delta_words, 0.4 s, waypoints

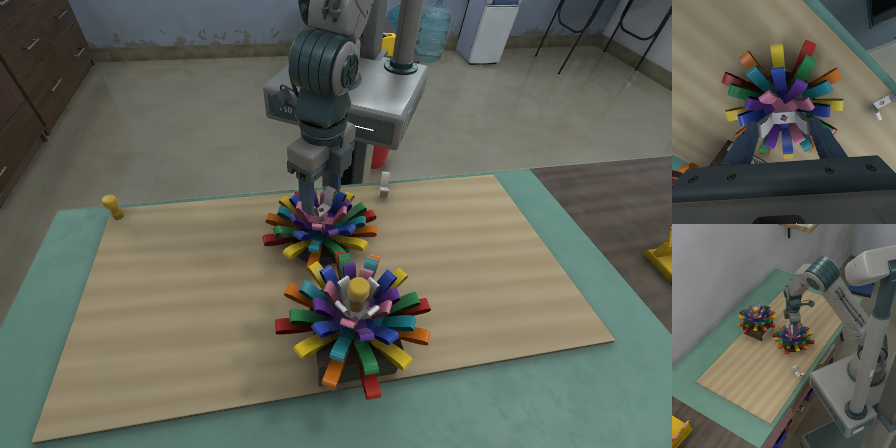R -8 413 445, 0 100 0, 60 0 80, 63. Base. Camera 545, 3 74 68, 100 -4 0

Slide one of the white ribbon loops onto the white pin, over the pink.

R down 17 tipaway 0 close 4 B500500500
